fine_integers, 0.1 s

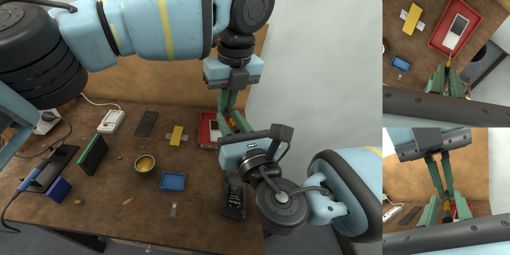R 543 -37 147, 94 34 1, 34 -94 0, 32. L 570 -28 152, 0 -1 -100, 35 -94 0, 9. Base. Head 8 45. Camera 236 11 411, 70 10 -71, 14 -99 0
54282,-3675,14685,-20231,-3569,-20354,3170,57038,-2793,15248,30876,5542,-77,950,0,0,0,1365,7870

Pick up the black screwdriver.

54256,-3681,14651,-20260,-3569,-20330,3170,56990,-2808,15283,30861,5525,-84,0,-5,-3,0,1366,7866
